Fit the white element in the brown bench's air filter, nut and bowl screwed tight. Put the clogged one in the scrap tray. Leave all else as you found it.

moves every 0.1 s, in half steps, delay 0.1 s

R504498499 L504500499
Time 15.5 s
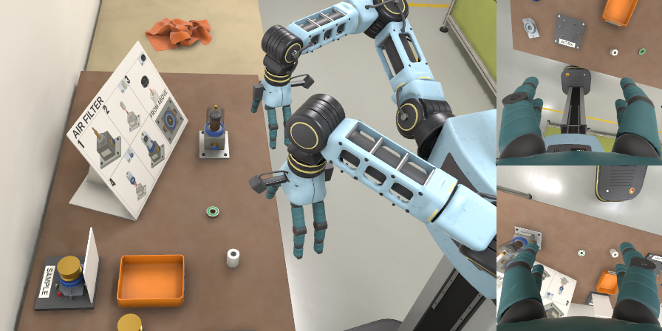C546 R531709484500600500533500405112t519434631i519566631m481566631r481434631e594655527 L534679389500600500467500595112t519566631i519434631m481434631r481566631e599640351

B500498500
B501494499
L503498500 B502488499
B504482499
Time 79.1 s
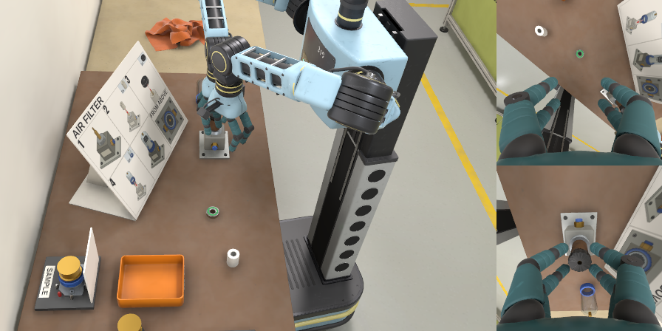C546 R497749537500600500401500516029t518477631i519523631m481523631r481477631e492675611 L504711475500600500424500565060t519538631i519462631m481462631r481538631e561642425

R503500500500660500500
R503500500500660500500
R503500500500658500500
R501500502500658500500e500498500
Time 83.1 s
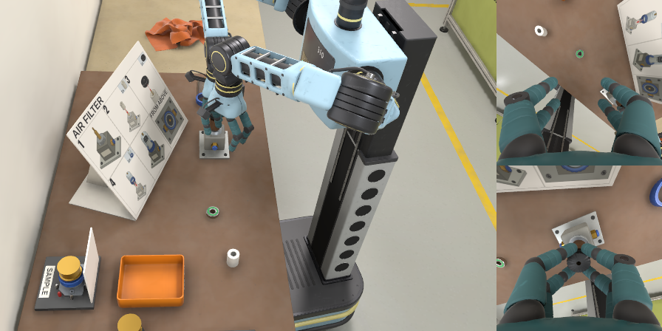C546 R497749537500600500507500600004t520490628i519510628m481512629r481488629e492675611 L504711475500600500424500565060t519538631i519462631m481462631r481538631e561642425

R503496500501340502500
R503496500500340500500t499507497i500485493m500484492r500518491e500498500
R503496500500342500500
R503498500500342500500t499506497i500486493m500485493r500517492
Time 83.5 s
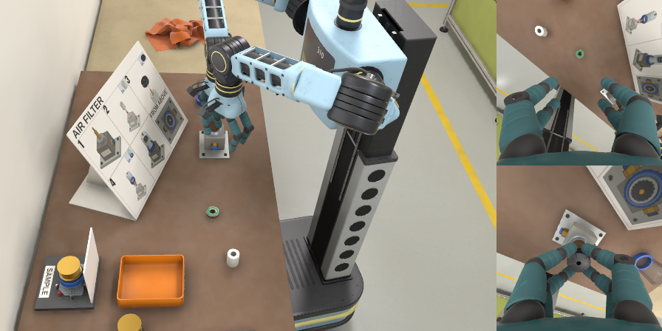C546 R497749537500600500428500569005t520490628i519511629m481512629r481488629e492675611 L504711475500600500424500565060t519538631i519462631m481462631r481538631e561642425

R503498500500340500500r500516492
R504496502500340500500i500487494r500516493e500498497
R504496502500340500500m500485493
R504496502500340500500t499507497i500485493m500484492r500517492
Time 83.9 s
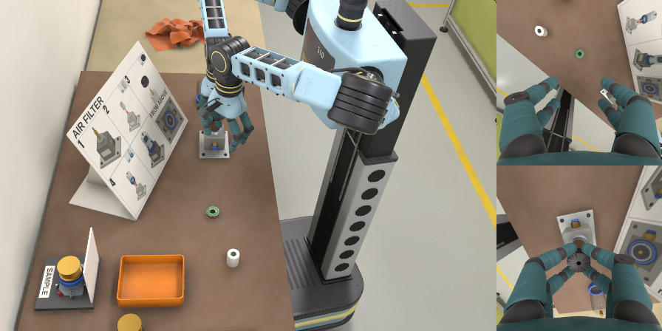C546 R497749537500600500401500489005t520489628i519511629m481512629r481487629e492675611 L504711475500600500424500565060t519538631i519462631m481462631r481538631e561642425

R504498502500340500500
R504498502500340500500
R504498502500340500500e500498497
R504496502500348500500i500486493
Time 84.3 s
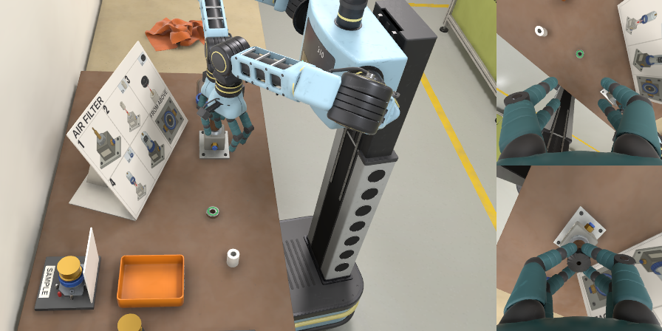C546 R497749537500600500446500416005t519490628i519511629m481512629r481488629e492676611 L504711475500600500424500565060t519538631i519462631m481462631r481538631e561642425

R503496503500390500500t499504499i500490496m500489495r500512495
Rt499497501i500500501m500499499r500502499
Rt499493503i500507502m500505502r500495502
R501498502501496502500t499490503i500510502m500508502r500492502
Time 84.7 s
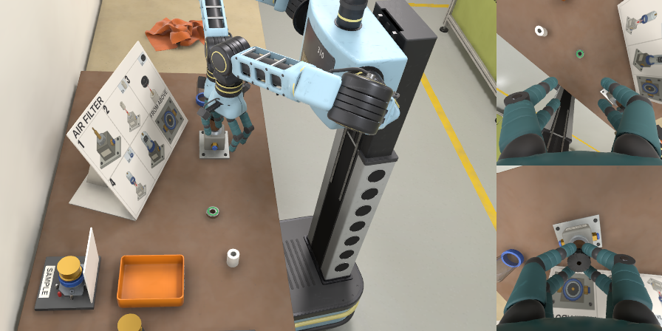C546 R497749537500600500490500401010t519487629i519513630m481514630r481486630e492675611 L504711475500600500424500565060t519538631i519462631m481462631r481538631e561642425

R501500502500504500500t499490502i500510501m500508501r500491501
R503500500500516500500t500493501i500509501m500509501r500492501
R503500500500556500500t500497500i500504500m500504500r500496500
R503498500500600500500i500501500
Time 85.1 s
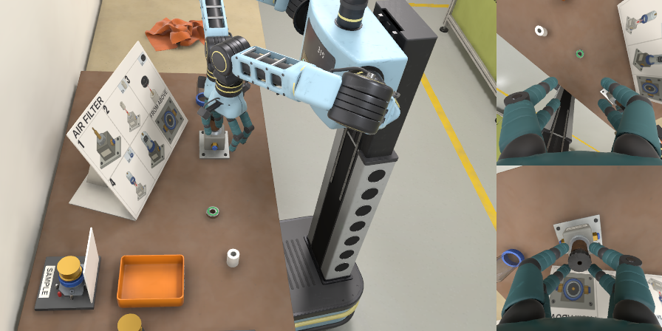C546 R497749537500600500480500402030t518477632i519523631m481523631r481477631e492675611 L504711475500600500424500565060t519538631i519462631m481462631r481538631e561642425

R503498500500634500500e500494497
R501498502500650500500
R501500502500656500500
R501500502500658500500
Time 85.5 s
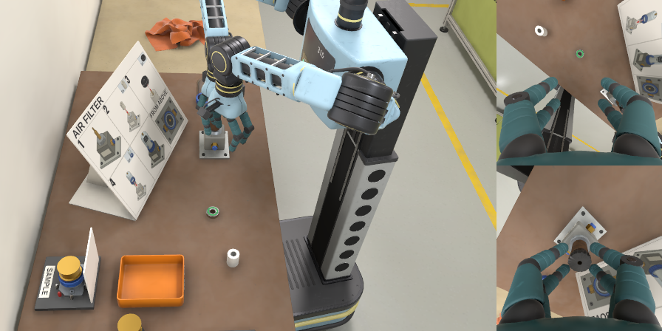C546 R497749537500600500418500443029t518477631i519523631m481523631r481477631e492675611 L504711475500600500424500565060t519538631i519462631m481462631r481538631e561642425

R500500500498660501500
R500498500498660501500e500498500
R503498500500660500500
R503498500500658500500
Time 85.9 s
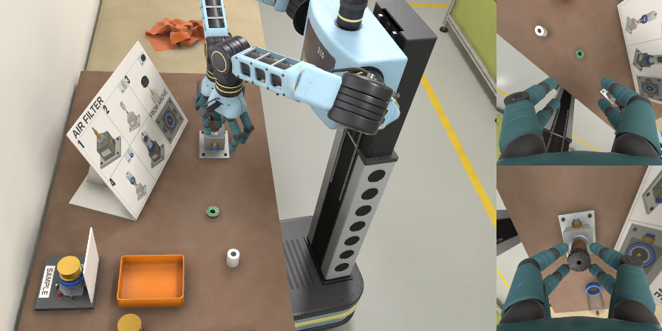C546 R497749537500600500401500516029t518477631i519523631m481523631r481477631e492675611 L504711475500600500424500565060t519538631i519462631m481462631r481538631e561642425

R503500500500658500500
R501500502500660500500e500498500
R501500502500660500500
R503498500500660500500
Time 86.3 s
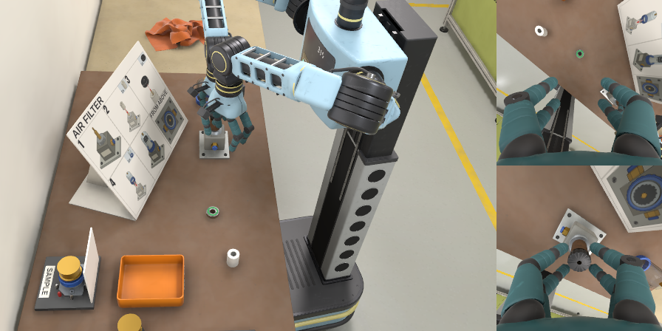C546 R497749537500600500459500591029t518477631i519523631m481523631r481477631e492675611 L504711475500600500424500565060t519538631i519462631m481462631r481538631e561642425

R503500500500658500500
R503500500500658500500t500501500r500501500e500498500
R501500502500660500500t500505498i500493498m500494498r500507498
R501498502501652502500t500502500i500498500m500498500r500502500
